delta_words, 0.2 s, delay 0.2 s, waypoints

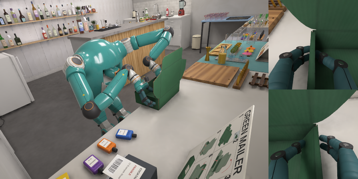R 61 482 744, 58 66 -49, -64 -1 -77, 34, tips 0 -28 145, 12 22 146, -12 24 146. L 204 489 926, 63 60 -49, -64 5 -77, 4, tips 0 10 143, 12 -12 146, -12 -11 145. Base. Camera 1326, -5 47 88, 99 11 0

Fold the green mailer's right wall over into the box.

R down 1 near 3 tipnear 2 close 21t500509498i500495499m500495499 L right 1 down 5 tipaway 0 close 3t500485492i500517493m500513495 B500500500
